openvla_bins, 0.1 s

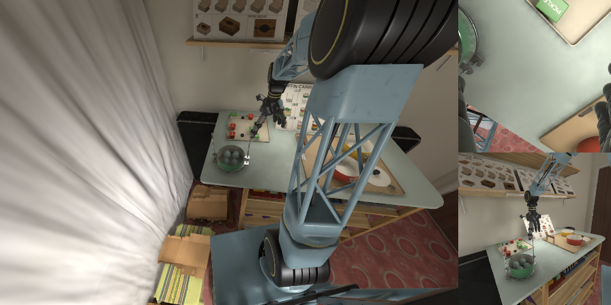R 201 -131 820, 0 67 74, 83 -41 38, 152, tips 0 -98 173, 30 96 175, 0 98 174, -30 96 175. Base. Camera 697, 0 -67 -74

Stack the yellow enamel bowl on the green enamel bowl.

147 127 129 129 126 127 255 128 128 128 128 128 128 128 128 128 128 128 128 128 128 128
